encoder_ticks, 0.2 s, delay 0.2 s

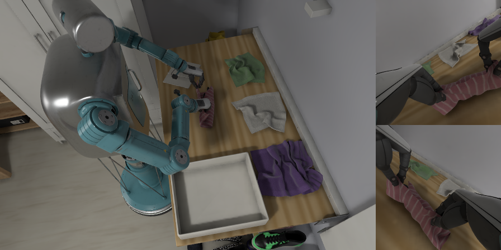R joints 43 16 -81 99 6 -67 86, 407 52 857, -1 27 -96, 100 9 1, 0, tips 14 38 125, 21 48 125, 5 50 124. L joints 15 47 -43 118 12 -57 62, 419 195 876, 7 -20 -98, -100 -1 -7, 0, tips 14 -37 125, 17 -51 126, 4 -49 126. Torso joints 391. Base. Camera 305 -713 1915, 1 55 -84, 98 -18 -11
2537,2228,1121,3170,2119,1281,3029,0,14,38,125,21,48,125,5,50,124,2215,2580,1554,3394,2185,1394,2755,0,14,-37,125,17,-51,126,4,-49,126,391,0,0,2048

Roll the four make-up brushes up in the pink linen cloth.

2573,2201,1145,3094,2209,1294,2984,0,17,62,116,19,35,119,5,44,121,2318,2557,1531,3303,2338,1372,2665,0,17,-61,116,20,-35,119,5,-39,121,392,0,0,2048
